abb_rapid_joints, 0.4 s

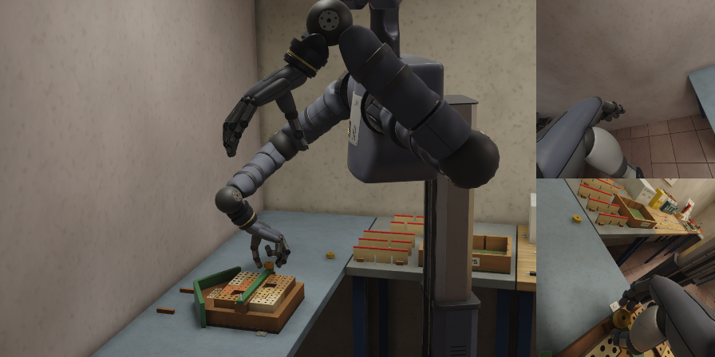R joints 45 39 -80 96 82 -99 -130, 328 -203 98, 0 0 -100, -99 -13 0, 37, tips 15 21 125, 24 72 125, 6 73 126, -10 40 66, -21 39 60. L joints -48 79 95 113 93 -99 12, 354 495 568, 0 0 -100, -100 0 0, 96, tips 15 12 123, 21 -106 124, 4 -106 125, -13 -107 122, -28 -104 102. Torso joints 919. Base. Camera 410 1638 797, -5 -97 -24, -100 6 -4
T_ROB_R: MoveAbsJ [44.9,39.5,-79.7,96.4,81.6,-99.4,-130.2], vmax, fine, tool0;
T_ROB_R: g_MoveTo 36.9;
T_ROB_R: Set_thumb [15.3,20.7,124.7];
T_ROB_R: Set_index [23.8,72.4,125.0];
T_ROB_R: Set_middle [6.2,72.7,125.6];
T_ROB_R: Set_ring [-9.9,40.2,65.8];
T_ROB_R: Set_little [-21.1,38.9,59.5];
T_ROB_L: MoveAbsJ [-48.5,78.9,94.8,112.7,92.8,-98.8,11.7], vmax, fine, tool0;
T_ROB_L: g_MoveTo 96.0;
T_ROB_L: Set_thumb [15.0,12.0,123.1];
T_ROB_L: Set_index [21.1,-105.7,124.2];
T_ROB_L: Set_middle [4.0,-106.2,125.3];
T_ROB_L: Set_ring [-12.6,-106.9,121.5];
T_ROB_L: Set_little [-28.2,-104.4,102.2];
Set_torso [919.2];
Set_base [0.0,0.0,0.0];

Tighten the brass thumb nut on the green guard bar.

T_ROB_R: MoveAbsJ [44.9,39.5,-79.7,96.5,81.6,-99.4,-130.2], vmax, fine, tool0;
T_ROB_R: g_MoveTo 20.0;
T_ROB_R: Set_thumb [15.3,27.7,124.7];
T_ROB_R: Set_index [23.8,62.3,125.9];
T_ROB_R: Set_middle [6.2,61.9,125.6];
T_ROB_R: Set_ring [-9.9,40.1,65.7];
T_ROB_R: Set_little [-21.4,39.6,58.8];
T_ROB_L: MoveAbsJ [-48.5,78.9,94.8,112.7,92.8,-98.9,11.7], vmax, fine, tool0;
Set_base [0.1,0.0,0.0];
